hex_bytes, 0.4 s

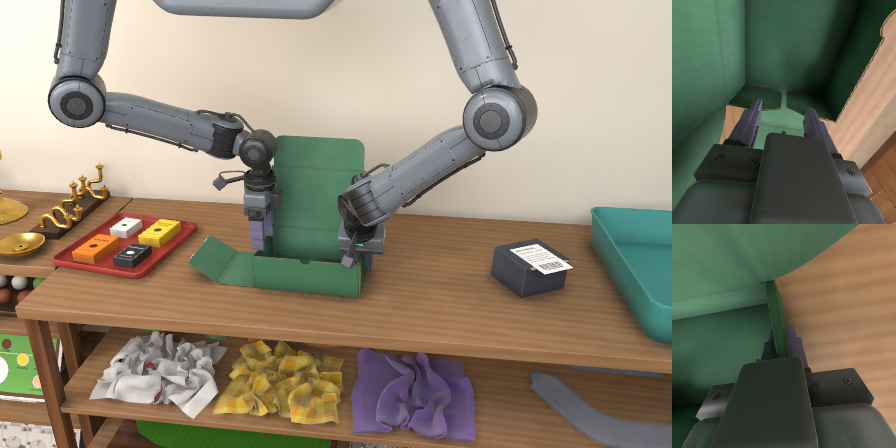R 72 651 1158, 10 89 44, 99 -3 -16, 13. L -157 598 1180, 0 100 0, -17 0 -99, 61. Base. Camera 1544, 1 43 90, 100 -1 0

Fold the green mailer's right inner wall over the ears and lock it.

7D880B8557C98087ECE09800800800800800800566800800800
